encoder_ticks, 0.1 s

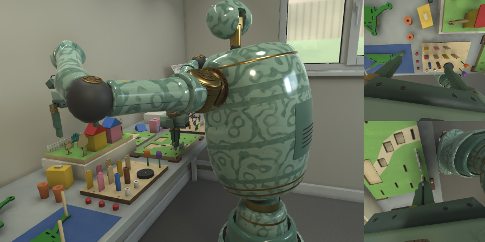R joints 111 0 -107 110 118 -85 27, 349 56 50, 0 0 -100, -97 -26 0, 3. L joints 131 84 -100 113 149 -134 79, 404 439 207, 0 0 -100, 0 -100 0, 110. Torso joints 244. Base. Camera -338 862 420, 61 -75 -25, -79 -62 -5
3311,2048,835,3295,3387,1081,2361,3,3535,3009,909,3331,3749,522,2948,110,244,0,0,2048

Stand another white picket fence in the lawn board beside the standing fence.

3299,2046,827,3291,3370,1087,2360,0,3535,3009,909,3330,3749,523,2948,110,244,0,0,2048
